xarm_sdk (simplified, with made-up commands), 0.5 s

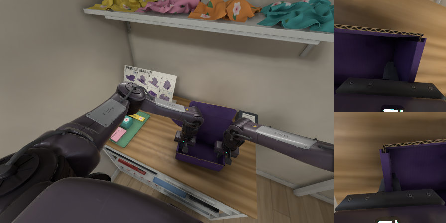R 513 -115 27, 0 0 -100, -15 99 0, 9. L 480 107 22, -2 11 -99, -15 98 12, 0. Base. Camera 123 33 726, 61 29 -74, 43 -90 0
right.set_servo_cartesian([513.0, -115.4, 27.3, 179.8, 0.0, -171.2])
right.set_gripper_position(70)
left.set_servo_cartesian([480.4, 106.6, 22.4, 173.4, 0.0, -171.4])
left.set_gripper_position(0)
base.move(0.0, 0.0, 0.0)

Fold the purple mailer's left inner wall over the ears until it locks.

right.set_servo_cartesian([512.8, -117.0, 23.4, 179.8, 0.0, -171.2])
right.set_gripper_position(155)
left.set_servo_cartesian([480.9, 104.1, 16.8, 173.8, -0.3, -171.4])
